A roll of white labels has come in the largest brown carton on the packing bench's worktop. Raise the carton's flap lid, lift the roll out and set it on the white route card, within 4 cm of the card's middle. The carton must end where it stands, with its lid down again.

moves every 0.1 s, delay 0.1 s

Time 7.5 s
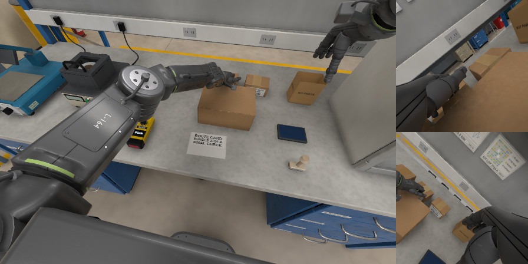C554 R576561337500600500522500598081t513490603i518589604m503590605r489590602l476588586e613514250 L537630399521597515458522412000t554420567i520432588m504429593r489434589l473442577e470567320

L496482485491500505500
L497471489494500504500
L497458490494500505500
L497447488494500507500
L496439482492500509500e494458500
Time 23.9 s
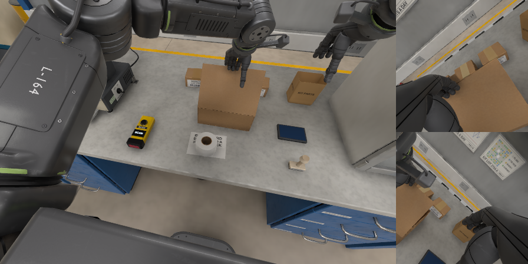C554 R576561337500600500522500598081t513490603i518589604m503590605r489590602l476588586e613514250 L537590367500599485499485401081t513516600i518405601m504405602r490404599l476407582e467528316

L506562534
L504561523e523557503
L502555514e514555501
L500545507e509545501
L499535503e506536498
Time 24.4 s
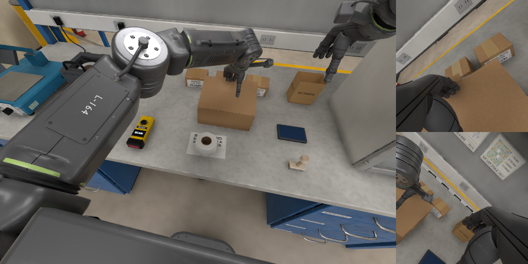C554 R576561337500600500522500598081t513490603i518589604m503590605r489590602l476588586e613514250 L539612379500599485499485401081t513516600i518405601m504405602r490404599l476407582e476548318

L499521500
hold
hold
hold
L498503499
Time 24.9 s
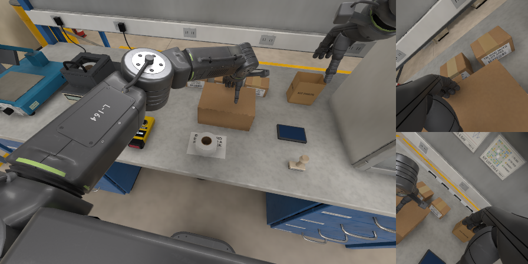C553 R576561337500600500522500598081t513490603i518589604m503590605r489590602l476588586e613514251 L539618380500599487499487401081t513516600i518405601m503404602r490404599l476407582e477557319

hold
L498498499
L498485498
L498469497
L497450491
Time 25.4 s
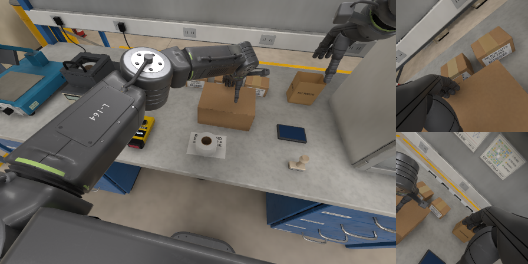C554 R576561337500600500522500598081t513490603i518589604m503590605r489590602l476588586e613514250 L539617379500599487499487401081t513516600i518405601m504405602r490404599l476407582e477557319

L496439484
L494435474e479456501
L492438469e479451498
L492448469e483451494
L492462474e488460493
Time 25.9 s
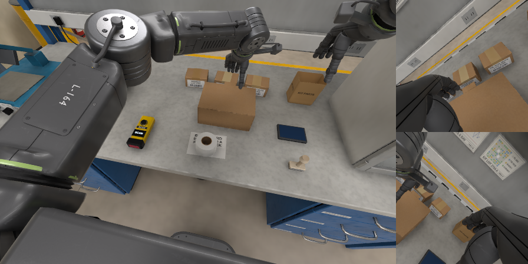C554 R576561337500600500522500598081t513490603i518589604m503590605r489590602l476588586e613514250 L538594372500599487499487401081t513516600i518405601m504405602r490404599l476407582e470542320

L494477482e494474494
hold
hold
hold
hold
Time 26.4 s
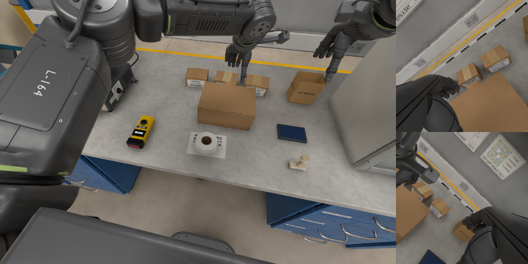C554 R576561337500600500522500598081t513490603i518589604m503590605r489590602l476588586e613514250 L536586367500599486499486401081t513516600i518405601m504405602r490404599l476407582e466531318

hold
hold
L499499499
hold
hold
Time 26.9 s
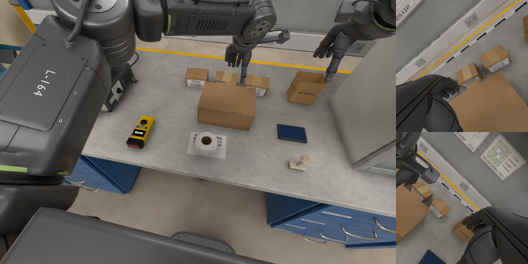C554 R576561337500600500522500598081t513490603i518589604m503590605r489590602l476588586e613514250 L536586367500599486499486401081t513516600i518405601m504405602r490404599l476407582e466531318

hold
hold
hold
hold
hold
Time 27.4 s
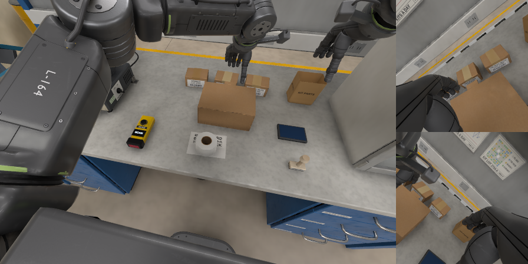C554 R576561337500600500522500598081t513490603i518589604m503590605r489590602l476588586e613514250 L537586367500599486499486401081t513516600i518405601m504405602r490404599l476407582e467531318

done
